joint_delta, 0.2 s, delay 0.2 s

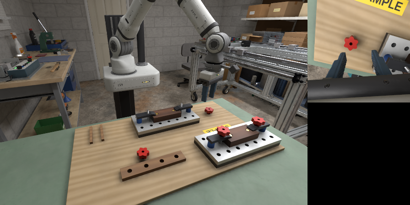R joints -33 38 98 0 44 9, 528 302 103, 0 -1 -100, 40 -91 0, 50. Torso joints 577. Base. Camera 1048 -112 404, -84 26 -47, 30 95 -1

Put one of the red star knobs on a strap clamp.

R483544479501474153500 B500500500
